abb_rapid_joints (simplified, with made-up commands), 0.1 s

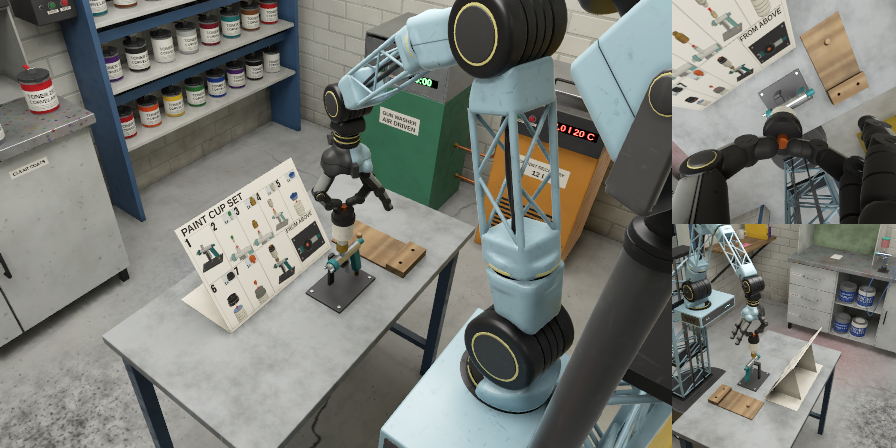R joints 11 13 -8 117 2 50 101, 568 -171 296, 0 0 -100, -53 -85 0, 9, tips 0 -19 158, 30 103 173, 0 13 160, -30 104 172. Torso joints 500. Base. Camera -54 656 1064, 48 -62 -62, -78 -63 2
MoveAbsJ [11.3,13.2,-8.3,117.0,2.5,49.8,101.2], v10, fine, tool0;
g_MoveTo 8.7;
Set_thumb [0.0,-18.6,157.6];
Set_index [30.3,103.1,172.5];
Set_middle [0.0,13.4,159.8];
Set_ring [-30.3,103.5,172.3];
Set_torso [500.3];
Set_base [0.0,0.0,0.0];

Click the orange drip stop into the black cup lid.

MoveAbsJ [11.3,13.2,-8.3,117.0,2.5,50.0,101.3], v10, fine, tool0;
g_MoveTo 14.5;
Set_thumb [0.0,-23.1,157.6];
Set_index [30.3,107.6,169.6];
Set_middle [0.0,18.3,159.7];
Set_ring [-30.3,107.9,169.6];
Set_base [-0.2,0.0,0.0];
